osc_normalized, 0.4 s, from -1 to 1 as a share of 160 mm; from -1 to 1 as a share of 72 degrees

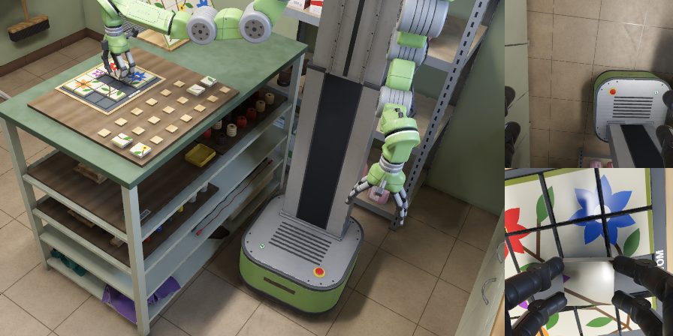R 233 -713 64, -1 2 -100, 24 97 2, 41, tips 18 -28 146, 18 29 146, -18 29 146, -18 -29 146. L 370 270 50, 0 0 -100, 0 -100 0, 126, tips 18 74 147, 18 -74 147, -18 -74 147, -18 74 147. Base. Camera 1449 356 1034, -69 -30 -66, -46 88 8

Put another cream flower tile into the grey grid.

[0.097, -0.183, -0.056, -0.002, 0.001, 0.103, 0.58, 0.000, 0.000, 0.000, 0.000, 0.000, 0.000, 0.000, 0.000, 0.000, 0.000, 0.000, 0.000, 0.000, 0.002, 0.000, 0.000, 0.000, 0.000, -1.00, 0.000, 0.000, 0.000, 0.000, 0.000, 0.000, 0.000, 0.000, 0.000, 0.000, 0.000, 0.000, 0.000, 0.000, 0.000]
